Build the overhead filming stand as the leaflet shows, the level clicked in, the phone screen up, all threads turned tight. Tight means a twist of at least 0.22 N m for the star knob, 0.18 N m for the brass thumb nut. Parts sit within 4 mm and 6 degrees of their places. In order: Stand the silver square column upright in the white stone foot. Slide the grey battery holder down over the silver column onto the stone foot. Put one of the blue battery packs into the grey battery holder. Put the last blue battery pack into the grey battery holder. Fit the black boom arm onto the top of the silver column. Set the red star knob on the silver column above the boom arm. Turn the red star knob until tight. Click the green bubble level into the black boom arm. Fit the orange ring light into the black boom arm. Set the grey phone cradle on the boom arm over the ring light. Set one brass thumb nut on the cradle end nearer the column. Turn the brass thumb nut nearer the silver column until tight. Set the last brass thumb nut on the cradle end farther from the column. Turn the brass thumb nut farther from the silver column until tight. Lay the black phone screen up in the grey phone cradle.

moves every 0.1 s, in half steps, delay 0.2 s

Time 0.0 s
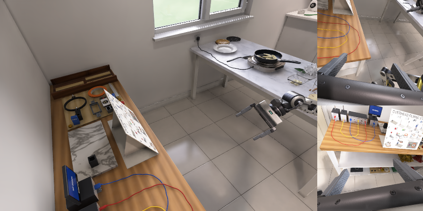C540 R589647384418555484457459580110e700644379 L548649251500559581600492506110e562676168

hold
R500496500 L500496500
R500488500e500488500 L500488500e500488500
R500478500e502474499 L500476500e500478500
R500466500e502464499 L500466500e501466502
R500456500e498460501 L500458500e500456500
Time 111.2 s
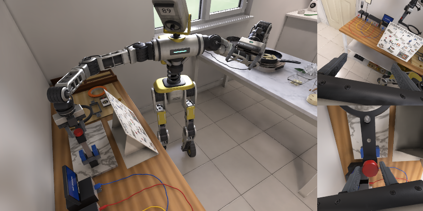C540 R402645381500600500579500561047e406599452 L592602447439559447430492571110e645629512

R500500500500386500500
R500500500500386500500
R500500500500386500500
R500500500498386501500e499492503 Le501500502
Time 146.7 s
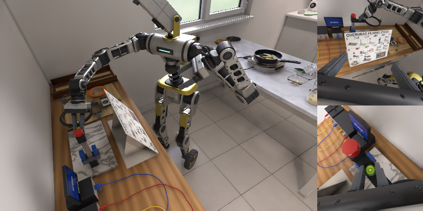C540 R395652392498579439400500503024e406607497 L517602416420559509505492600110e601629422

R501526496504500500500
R500534496506500500500
R500540496507500498500
R501544496507500498500
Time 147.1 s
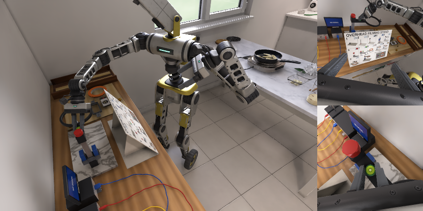C540 R394652392498579439400500504024e407608496 L518602417420559509505492600110e601629422

R503546497
R503542497
R503536497
R503528499
R504520501503498499500
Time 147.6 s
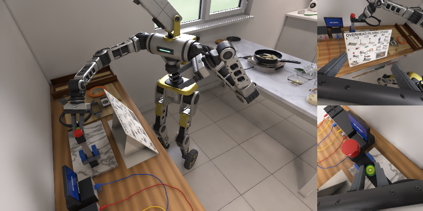C540 R394652392498579439400500504024e408608495 L518602417420559509505493600110e601629422

R503510503
R503500503500500500500
R501494503
hold
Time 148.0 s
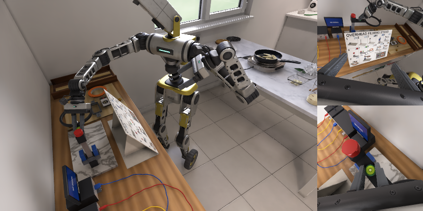C540 R395652392498579439400500503024e407608497 L517602416420559509505492600110e601629422

hold
R502484501
R502476501
R501474503
R499486502
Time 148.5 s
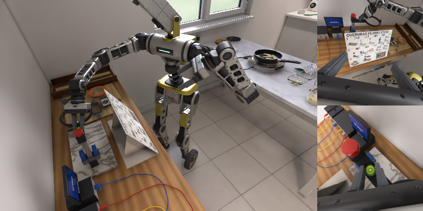C540 R395652392498579439400500504024e406607497 L517602416420559509505492600110e601629422

R499498502
R499504502
R501510503
R501512503
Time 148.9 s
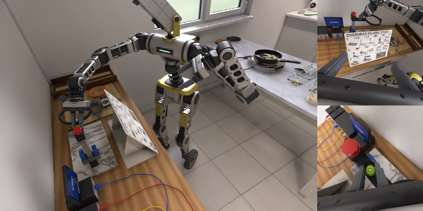C540 R394649392498579439400500504024e406606497 L517602416420559509505492600110e601629422

R502512501
R500514500
hold
hold
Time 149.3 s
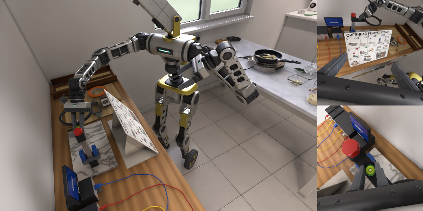C540 R395651392498579439400500504024e406607497 L517602416420559509505492600110e601629422

hold
hold
R502516501503500499500
R501522498504500500500
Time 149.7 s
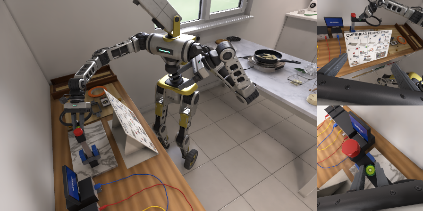C540 R395651392498579439400500504024e406607497 L517602416420559509505492600110e601629422

R501528496
R501528496506500500500
R501534496
R502540494507500498500
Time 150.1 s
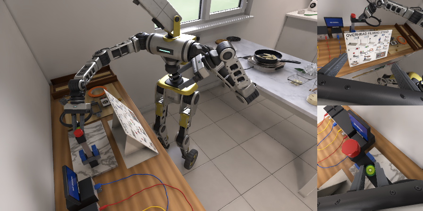C540 R394653392498580439400500504024e407608496 L518602417420559509505492600110e601629422

hold
hold
R503534499504498500500
R502524501
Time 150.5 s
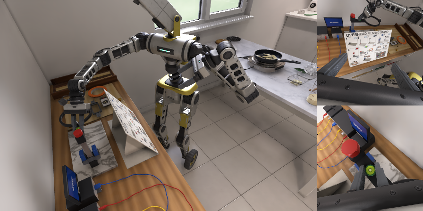C540 R394652391498580440400500504024e408608495 L518602417420559509505493600110e601629422

R501512503503500499500
R503502503500500500500
R502492505
R502484505498500499500
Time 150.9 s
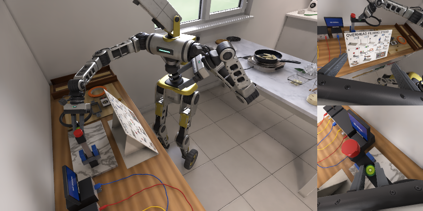C540 R394653392498580440400500504024e408607496 L517602416420559509505492600110e601629422

hold
hold
hold
R500496500
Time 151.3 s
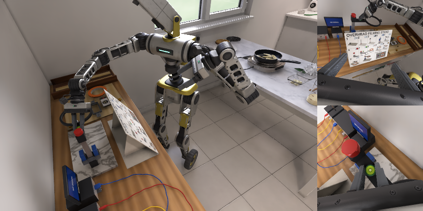C540 R395652392498580440400500504024e406607497 L517602416420559509505492600110e601629422

R500502500500500500500
R500512500
R501522498502500501500
R501520498
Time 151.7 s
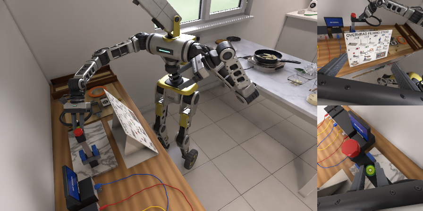C540 R395652392498580440400500504024e407607497 L517602416420559509505492600110e601629422

R501526498503500499500
hold
hold
R502520501
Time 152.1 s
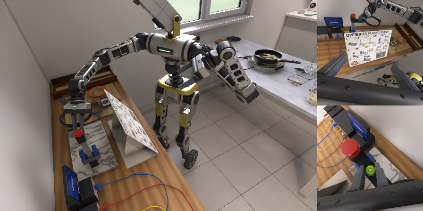C540 R394653392498580439400501504024e407608496 L518602417420559509505492600110e601629422

R504514501502498501500
R503508503
R501502503500500500500
hold
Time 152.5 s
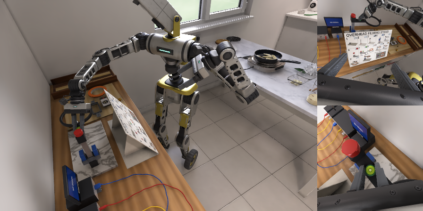C540 R395653392498580439400500503024e407608496 L517602416420559509505492600110e601629422

hold
hold
R500504500500500500511
hold
hold
